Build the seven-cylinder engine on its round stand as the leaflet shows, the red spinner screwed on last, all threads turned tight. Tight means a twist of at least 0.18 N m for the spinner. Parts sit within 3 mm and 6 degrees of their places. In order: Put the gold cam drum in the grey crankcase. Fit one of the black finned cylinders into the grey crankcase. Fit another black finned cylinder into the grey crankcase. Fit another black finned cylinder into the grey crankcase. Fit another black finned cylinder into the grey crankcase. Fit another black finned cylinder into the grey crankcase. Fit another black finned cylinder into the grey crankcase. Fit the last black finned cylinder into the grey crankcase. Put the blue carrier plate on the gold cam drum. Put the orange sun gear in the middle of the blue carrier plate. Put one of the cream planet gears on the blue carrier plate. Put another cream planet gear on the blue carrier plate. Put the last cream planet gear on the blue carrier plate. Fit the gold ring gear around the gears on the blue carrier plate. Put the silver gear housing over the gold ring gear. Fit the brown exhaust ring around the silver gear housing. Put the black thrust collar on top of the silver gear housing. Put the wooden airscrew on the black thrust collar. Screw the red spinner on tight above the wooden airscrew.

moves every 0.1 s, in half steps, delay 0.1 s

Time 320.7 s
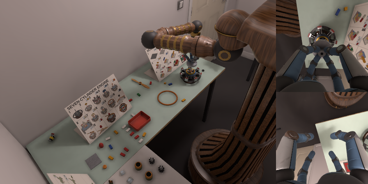C545 R657763614500600500403500524083t500449678i552500679m500551678r448500679e759688590 L588743578500600500400500495022t500522678i522500679m500480678r481500679e505657515

L499516502499500502500
L500516497t501487493i478501487r515501492
L501522496t501487493
L500526497t501486493m502516491
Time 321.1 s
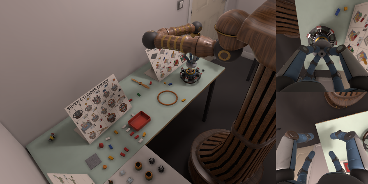C545 R657763615500600500403500524083t500449678i552500679m500551678r448500679e759688590 L587747578499600499400499495022t500522678i522500679m500480678r481500679e507658517

L500524497t501486492
L500520497t501486492
L500520497t501487492
L500518497t501487493
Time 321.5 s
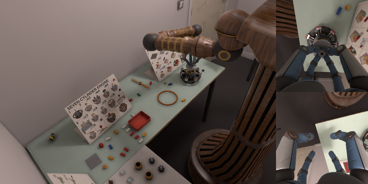C545 R657763614500600500403500524083t500449678i552500679m500551678r448500679e759688590 L588752578499600499400499496022t500522678i522500679m500480678r480500679e507662516

L500518497t501487493e505506504
L500518497t501487493
L500520497t501487493
L500522497t501487493
